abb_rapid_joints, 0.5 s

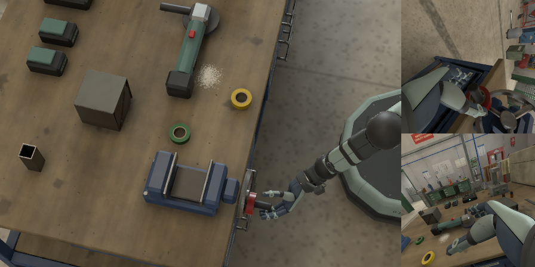R joints 145 42 62 135 42 33 52, 492 -46 273, 43 82 -38, 89 -46 2, 81, tips 13 -10 103, 18 89 104, 3 90 105, -11 90 102. L joints 135 50 -19 111 0 56 134, 472 576 17, 89 43 14, 7 -45 89, 71, tips 13 3 105, 18 -81 105, 3 -81 105, -10 -81 102. Torso joints 656. Camera 409 1191 1791, 15 -40 -90, -97 -24 -5
T_ROB_R: MoveAbsJ [145.2,41.9,61.7,134.9,42.2,32.8,52.4], vmax, fine, tool0;
T_ROB_R: g_MoveTo 80.6;
T_ROB_R: Set_thumb [12.5,-10.3,103.3];
T_ROB_R: Set_index [17.8,89.0,104.3];
T_ROB_R: Set_middle [3.3,89.6,105.3];
T_ROB_R: Set_ring [-10.6,89.9,102.2];
T_ROB_L: MoveAbsJ [135.1,49.5,-18.9,110.5,0.2,56.1,133.7], vmax, fine, tool0;
T_ROB_L: g_MoveTo 70.8;
T_ROB_L: Set_thumb [12.5,2.6,104.6];
T_ROB_L: Set_index [17.6,-80.6,105.5];
T_ROB_L: Set_middle [3.3,-80.9,105.3];
T_ROB_L: Set_ring [-10.4,-81.3,102.2];
Set_torso [656.0];

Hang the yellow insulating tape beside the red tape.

T_ROB_R: MoveAbsJ [145.2,41.9,61.7,134.8,42.1,32.7,52.3], vmax, fine, tool0;
T_ROB_L: MoveAbsJ [135.5,45.2,-32.9,117.6,-18.5,60.8,128.2], vmax, fine, tool0;
T_ROB_L: g_MoveTo 70.9;
T_ROB_L: Set_thumb [12.7,2.2,104.6];
T_ROB_L: Set_index [17.7,-81.2,105.5];
T_ROB_L: Set_ring [-10.3,-80.8,102.2];
